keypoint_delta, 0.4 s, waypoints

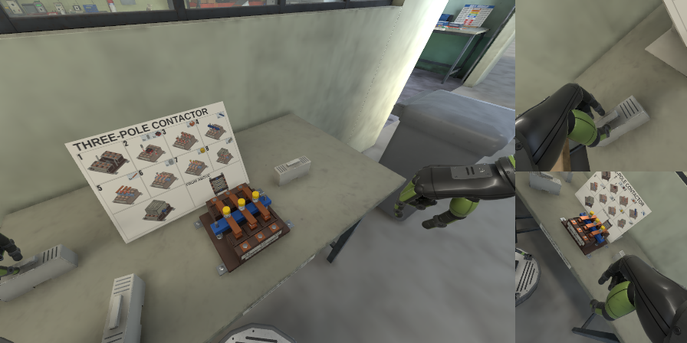R 304 322 206, 0 100 0, -86 0 52, 18, tips 15 24 124, 15 70 125, 6 44 74, -10 40 66, -21 39 60. L -543 445 166, -1 100 0, 55 0 -84, 8, tips 15 -30 123, 16 -63 125, 6 -43 73, -10 -41 65, -21 -40 58. Base. Camera 535, 0 69 72, 100 0 0

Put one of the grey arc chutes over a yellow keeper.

R501500501495501501503500496t500500500i500499500m500500500r500500500l500500500 L500508500503500495497500503t500503501i499497500m500500501r500501501l500500500 B500500500
